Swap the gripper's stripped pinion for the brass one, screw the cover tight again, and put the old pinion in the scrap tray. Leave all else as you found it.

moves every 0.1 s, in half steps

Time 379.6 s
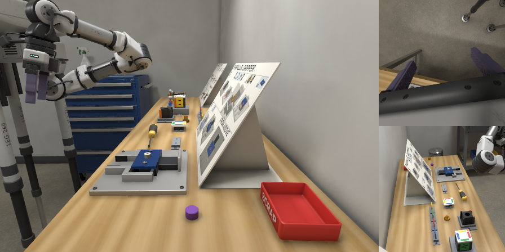C516 R392524397482597486460505592110e447492480

R500500500500500500460
R519506492502510499460
R548514480503524495460
R578522468505536493500
R595526461505542490500
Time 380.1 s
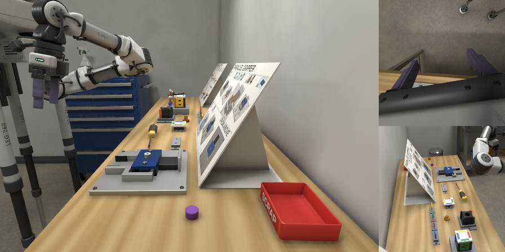C516 R402527393482598491475504597096e449496476

R604528458505546490460e505510472
R605530457504550489460e501496473
R605530457501550489460e496484474
R605530457501550489467e497486471
R607528456501550489500e498494464
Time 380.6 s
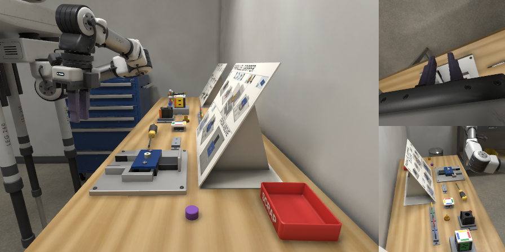C516 R432535381489599501524501597020e449497469

R607528456499550490500e497490463
R607528456498550491500e497496463
R608528457497550490500e500512460
R607530456495550491500e500520457
R605530457495548491500e499522456
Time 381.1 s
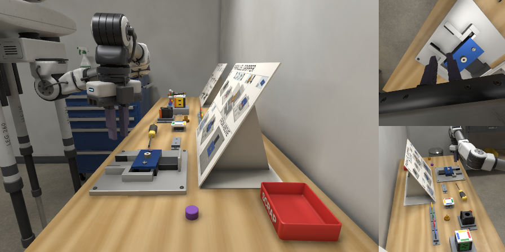C516 R459543370496600503564501577020e449499458

R591526462493544492500
R575520467493536492500
R550512478495524494500
R523504490
R506500498
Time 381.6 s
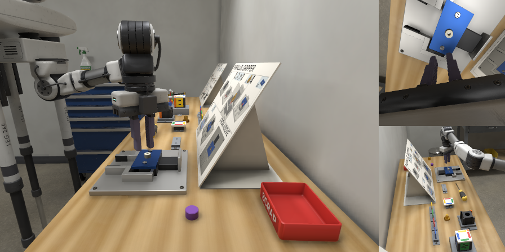C516 R473547364499600500580500560020e449502450

hold
hold
R498516504
R497540508
R497550508
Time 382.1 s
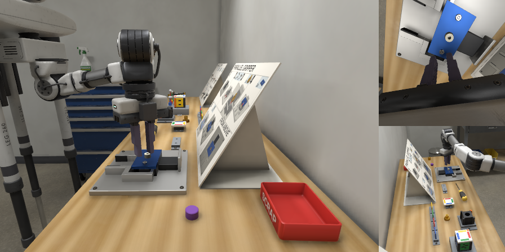C516 R473551365500600500580500561020e449504452

R497544505
R500528503
hold
hold
R499500498500500500480
R497498500
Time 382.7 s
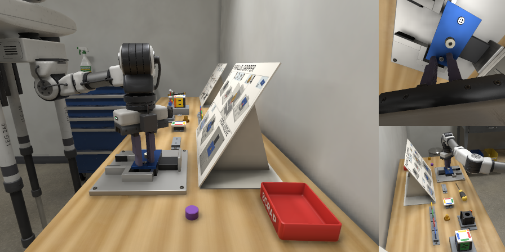C516 R472557366500600500580500561020e450507453

hold
hold
R500498500500492500500
R500498500500450500500
R500498500501406502500
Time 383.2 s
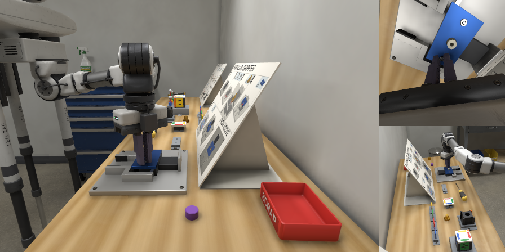C516 R472557366500600500570500571009e450507453

R500498500500382503500
R500498500498378501500
R500498500500378500500
R500498500501378502500
R500498500500378503500
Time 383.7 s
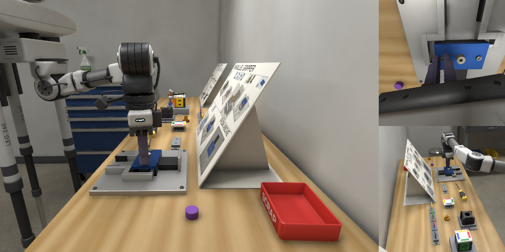C516 R472557366500600500469500595009e450504453

R500498500498378501500
R500498500500378500500
R500498500500378500500
R498498501500378500500
R498498501500378503500
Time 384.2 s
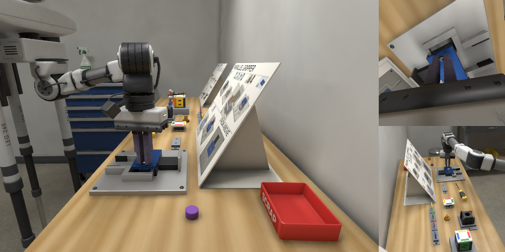C516 R472557366500600500403500525009e449501453

R497498500500378503500
R497498500501378502500
R497498500501378502500
R497498500501378502500
R497498500498378501500
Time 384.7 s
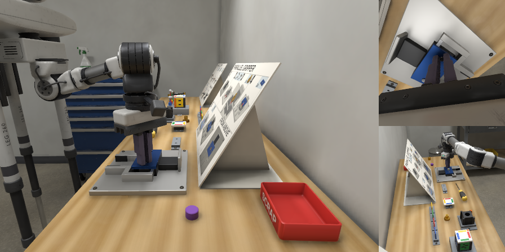C516 R472557366500600500435500424009e448497453

R497498500498378501500
R497498500500378503500
R497498500500378503500
R497498500500378503500
R497498500500378503500
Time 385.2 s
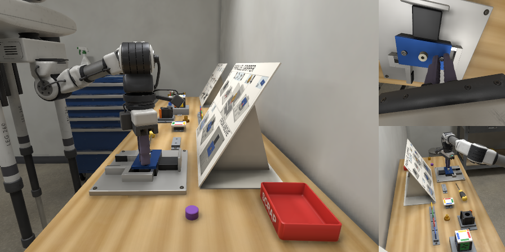C516 R473557366500600500550500413009e446492453

R496498498500378503500
R496498498501386502500e495486494
R496498498501426502500
hold
hold
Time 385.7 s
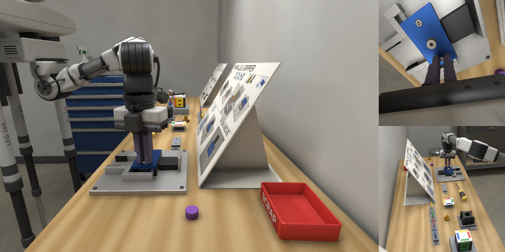C516 R473556366500600500596500473009e445489452

hold
R500500500500500500500
hold
hold
hold
R500500500500500500510
R500500500500500500508
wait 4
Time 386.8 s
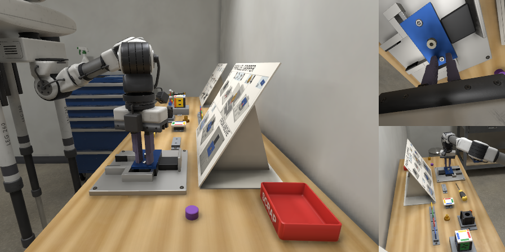C516 R473556366500600500596500474017e445489452

R499500498500520500500
R499498498500566500500
R499498498500604500500
R499500498500620500500
R500502500500622500500
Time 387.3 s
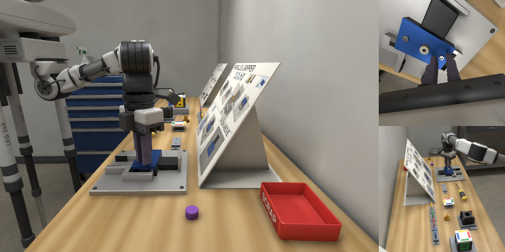C516 R472556366500600500561500421017e446492452

R500500500499622498500
R501500502499622498500
R498500501500622500500
R500500500500622500500
R500500500500622497500
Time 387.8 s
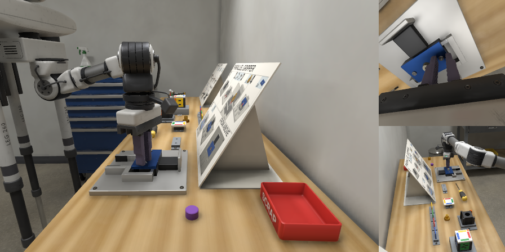C516 R472556366499600500456500410017e448497453

R500500500499622498500
R500502500500622500500
R503502500499622498500
R500500500499622498500
R500500500500622497500
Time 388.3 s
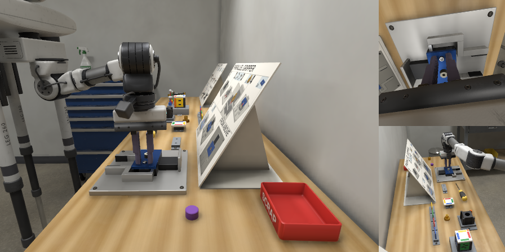C516 R472556366500600500400500500017e449501453

R499500498500622497500
R500500500502622499500
R501500502500622500500
R500500500500622500500
R500500500502622499500
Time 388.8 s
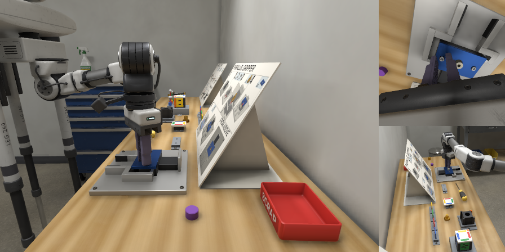C516 R472556366500600500456500590017e450504453

R499500498500624497500
R500500500499624498500
R500502500500622500500
R500502500502622499500
R500500500500604497500
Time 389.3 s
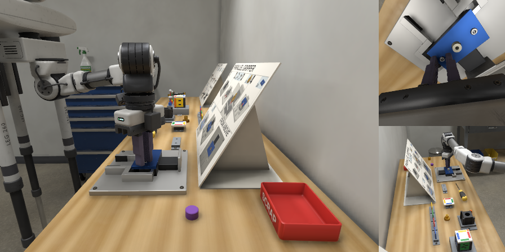C516 R472557366500600500562500579017e450507453

R500498500500558500500
R500500500500518500500
hold
hold
R501498502500498500483
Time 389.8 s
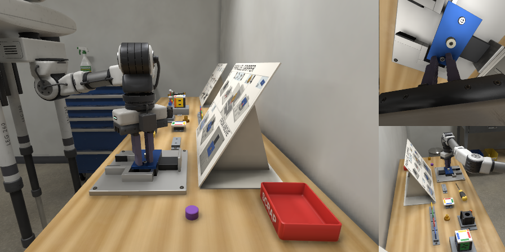C516 R472557366500600500580500560017e450507453

hold
R500500500500500500500
hold
R499500498500482500500
R499500498500436500500
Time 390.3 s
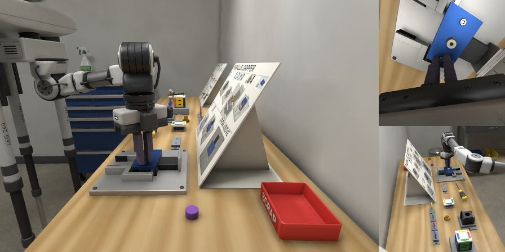C516 R472556366500600500573500569009e450507453

R500500500500396503500
R500500500500380503500
R500500500500378503500
R499500498500378500500
R499500498500378500500
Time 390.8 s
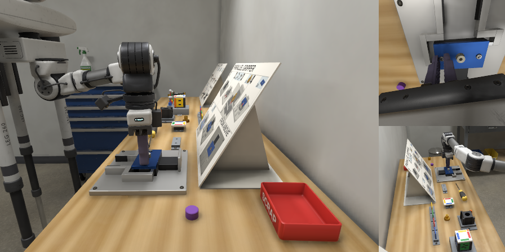C516 R472556366500600500473500596009e450504453

R499500498498378501500
R500500500500378503500
R500500500500378503500
R499500498501378502500
R499500498500378500500
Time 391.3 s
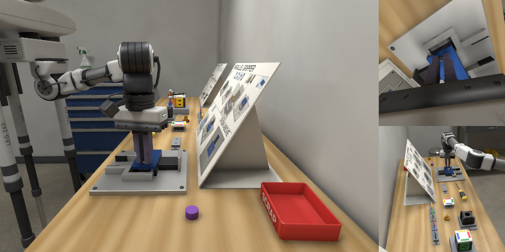C516 R472556366500600501402500518009e449501453

R499500498498378501500
R497500500498378501500
R497500500500378503500e498494501
R497500500500378503500
R497500500500378503500
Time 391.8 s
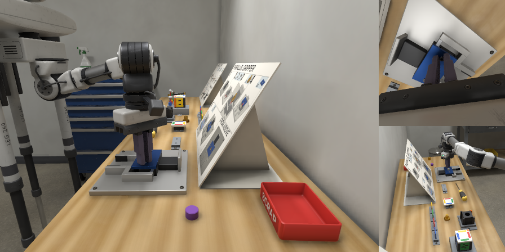C516 R472556366500600500432500427009e448498453

R497500500500378503500
R497500500500378503500
R497500500500378503500
R497500500500378503500
R496500498501378502500
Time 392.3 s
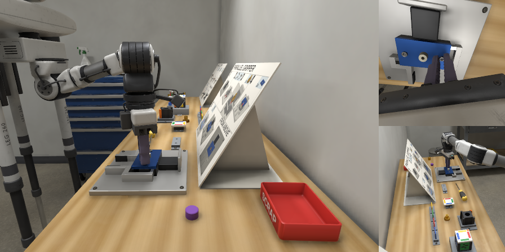C516 R473556366500600500546500411009e447494453

R496500498501378502500
R497500497500378503500
R497500497500396503500
R497500497498442501500
hold
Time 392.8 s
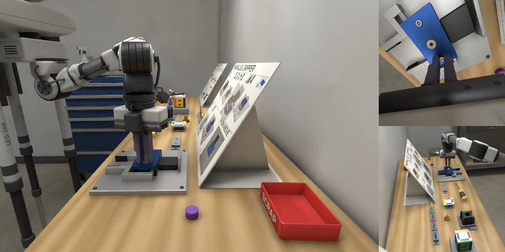C516 R473556366500600500596500472009e445489452

hold
R500500500500500500500
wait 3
R499500498500500500510
R499500498500500500508
hold
hold
R500500500500502500500
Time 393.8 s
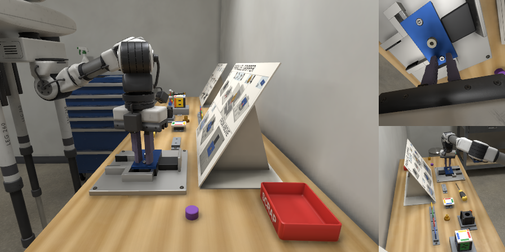C516 R472556366500600500596500473017e445489452

R500500500500532500500
R500500500500580500500
R500500500500612500500
R500500500500620500500
R500500500499622498500
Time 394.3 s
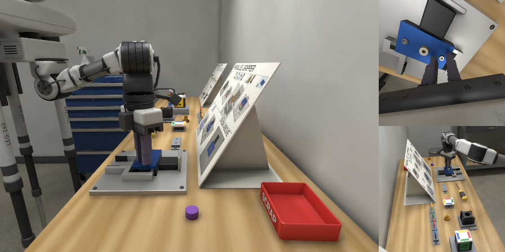C516 R472556366500600500556500417017e447493452

R500500500499622498500
R500500500500622497500
R500500500500622497500
R500500500500622500500
R501502502500622500500
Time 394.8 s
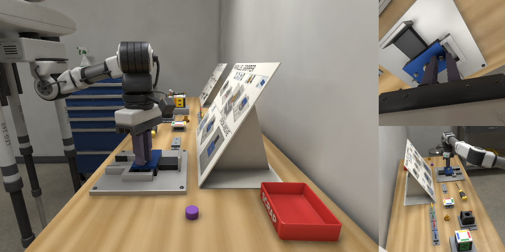C516 R472556366500600500450500413017e448497453

R500500500499622498500
R500500500500622497500
R500500500500622497500
R500502500500622500500
R500500500500622500500
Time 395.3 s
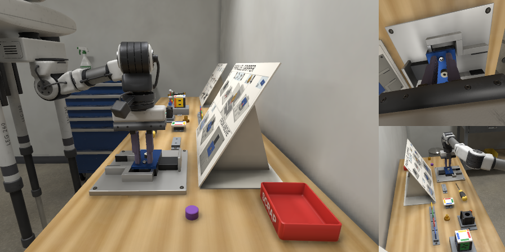C516 R472556366500600500400500507017e449501453

R500500500502622499500
R500500500500624497500
R500500500499624498500
R500500500500622500500
R500500500502622499500
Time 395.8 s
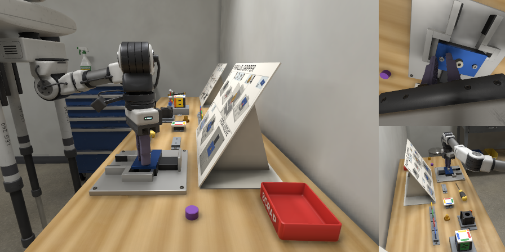C516 R472556366500600500463500593017e450504453

R500500500502622499500
R500500500499622498500
R500500500499622498500
R500500500502622499500
R500500500502590499500
